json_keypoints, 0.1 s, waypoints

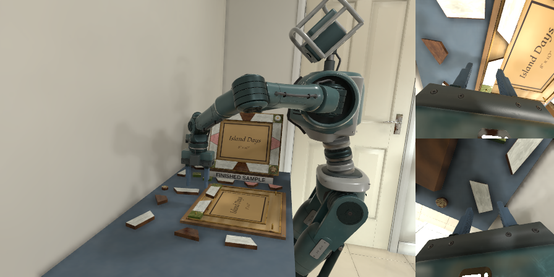R 616 -227 56, -2 12 -99, 73 68 7, 54. L 461 253 84, 0 0 -100, -100 0 0, 54. Base. Camera 179 1204 430, 25 -95 -18, -97 -26 4
{"right": {"points": [618.1, -242.0, 175.1, 589.0, -252.4, 53.5, 642.7, -202.5, 58.6]}, "left": {"points": [461.4, 253.2, 204.4, 424.5, 253.3, 84.4, 498.3, 253.2, 84.4]}, "base": [0.0, 0.0, 0.000]}

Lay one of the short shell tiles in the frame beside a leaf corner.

{"right": {"points": [617.3, -241.3, 167.5, 588.6, -251.8, 45.8, 642.4, -201.9, 51.0]}, "left": {"points": [460.0, 253.1, 204.3, 423.8, 253.4, 84.1, 497.7, 253.2, 84.6]}, "base": [-0.3, 0.4, 0.000]}
